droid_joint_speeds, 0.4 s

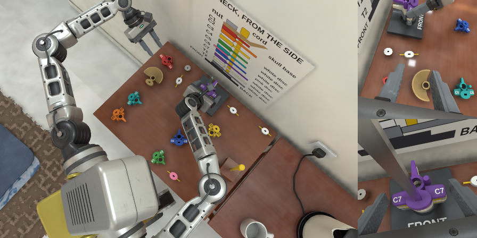R joints 89 -12 -104 67 -132 59 78, 553 178 96, 68 24 -70, 33 -94 0, 94. L joints 104 80 -102 78 134 -82 101, 443 408 187, 19 -66 -73, -96 -27 0, 40. Torso joints 361. Base. Camera 263 -67 1117, 12 19 -97, 86 -52 0

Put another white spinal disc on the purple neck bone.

[0.10, 0.11, 0.05, 0.30, 0.01, 0.16, 0.11, 0.15, -0.09, -0.02, -0.03, 0.17, -0.05, 0.27, 0.13, 0.27, 0.000, 0.000, 0.000, 0.000]
